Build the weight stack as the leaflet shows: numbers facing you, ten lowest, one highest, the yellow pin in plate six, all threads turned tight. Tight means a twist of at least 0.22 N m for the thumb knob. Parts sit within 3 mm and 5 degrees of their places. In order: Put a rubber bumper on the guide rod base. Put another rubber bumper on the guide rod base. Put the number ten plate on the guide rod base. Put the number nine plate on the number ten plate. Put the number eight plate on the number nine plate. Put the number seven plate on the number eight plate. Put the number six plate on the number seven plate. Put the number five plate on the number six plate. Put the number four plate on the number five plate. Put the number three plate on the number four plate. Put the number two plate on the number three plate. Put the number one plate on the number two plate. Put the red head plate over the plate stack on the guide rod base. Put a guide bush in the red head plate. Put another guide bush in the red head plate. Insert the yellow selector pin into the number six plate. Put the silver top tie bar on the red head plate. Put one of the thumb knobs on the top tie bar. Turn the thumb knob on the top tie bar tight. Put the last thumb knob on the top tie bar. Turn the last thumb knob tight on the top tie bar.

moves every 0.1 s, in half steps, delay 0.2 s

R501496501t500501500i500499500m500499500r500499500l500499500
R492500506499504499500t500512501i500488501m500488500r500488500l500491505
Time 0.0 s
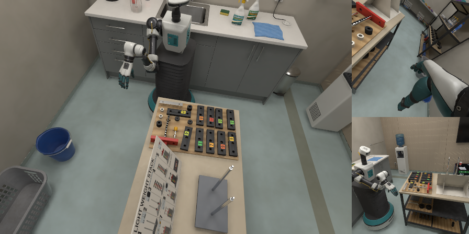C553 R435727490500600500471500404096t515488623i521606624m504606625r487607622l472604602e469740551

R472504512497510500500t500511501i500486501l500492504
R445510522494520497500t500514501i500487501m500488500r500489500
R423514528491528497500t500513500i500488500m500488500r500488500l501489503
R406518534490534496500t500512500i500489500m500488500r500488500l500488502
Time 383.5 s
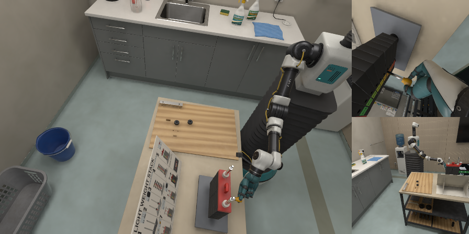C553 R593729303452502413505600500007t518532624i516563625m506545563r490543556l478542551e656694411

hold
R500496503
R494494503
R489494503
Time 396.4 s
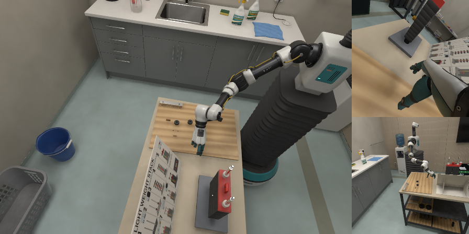C553 R552745380500600500493500400096t515489623i523603625m506598626r490540566l479539559e608687460

hold
hold
hold
B496499500
B487497499
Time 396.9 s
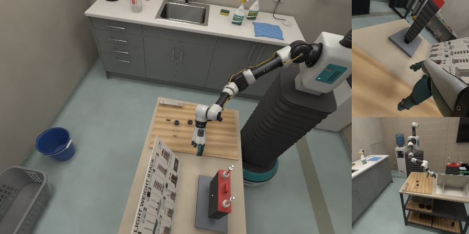C553 R552745380500600500493500400096t515488623i524605625m506606625r490540566l479539559e608687460

B476494498
B466491497
B457489497
B450487497
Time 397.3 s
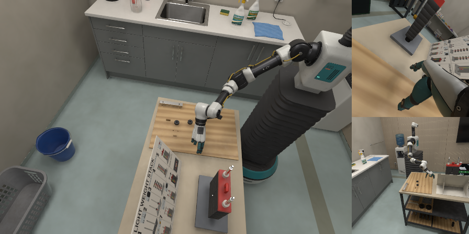C553 R552745387500600500493500400096t515488623i524605625m506606625r490540566l479539559e609686466

B446486496
B445486496
B446487496
B449487497
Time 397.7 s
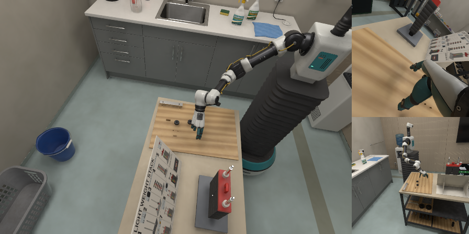C553 R553745412500600500492500400096t515488623i524605625m506606625r490540566l479539559e610686487

B455489497
B463491497
B472493498
B483495499
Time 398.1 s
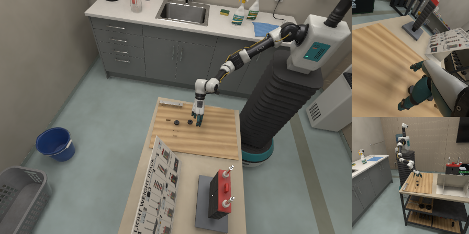C553 R554745434500600500491500400096t515488623i524605625m506606625r490540566l479539559e613687509

hold
B499496499
B499489499
B497481499
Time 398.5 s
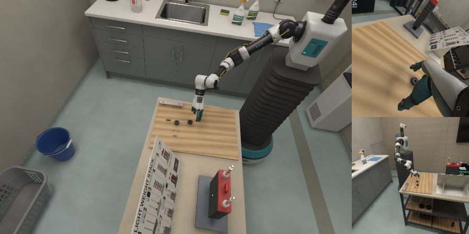C553 R555745441500600500491500400096t515488623i524605625m506606625r490540566l479539559e614687518

B496474499
B494468498
B493464498
B493460497
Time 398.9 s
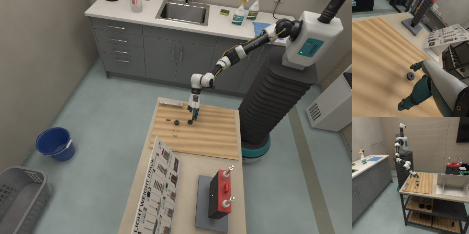C553 R547745445500600500490500400096t515488623i524605625m506606625r490540566l479539559e607686522

B493458497
B492457497
B492458498
B493459498
